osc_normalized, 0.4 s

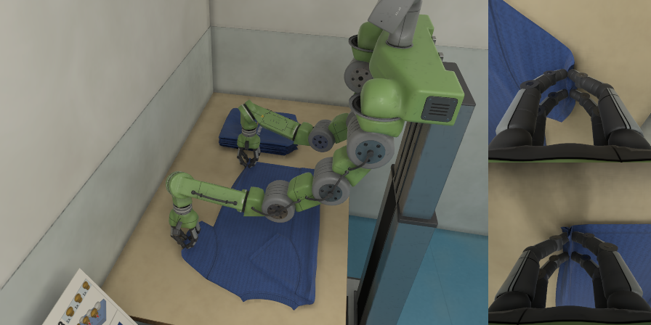R 478 -304 24, 0 0 -100, -100 1 0, 0, tips 18 -6 147, 18 9 147, -18 8 147, -18 -8 148. L 604 186 34, 1 0 -100, 100 0 1, 0, tips 18 4 147, 18 -11 147, -18 -9 147, -18 7 147. Base. Camera 230 1113 1130, 15 -78 -61, -98 -19 1

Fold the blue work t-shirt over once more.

[-0.025, 0.003, 0.042, 0.000, 0.000, 0.000, 1.00, 0.000, 0.000, 0.000, 0.000, 0.000, 0.000, 0.000, 0.000, 0.000, 0.000, 0.000, 0.000, -0.124, 0.000, 0.169, 0.000, 0.000, 0.000, 1.00, 0.000, 0.000, 0.000, 0.000, 0.000, 0.000, 0.000, 0.000, 0.000, 0.000, 0.000, 0.000, 0.000, 0.000, 0.000]
